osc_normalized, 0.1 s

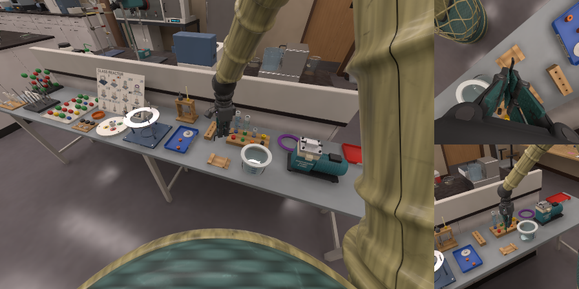R 667 -26 218, -2 -1 -100, 96 28 -2, 4. Base. Head 0 46. Camera 130 -1 694, 70 0 -72, 0 -100 0

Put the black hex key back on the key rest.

[-0.010, 0.043, -0.130, 0.005, 0.073, -0.185, 1.00, 0.000, 0.000, 0.000, 0.000, 0.000]
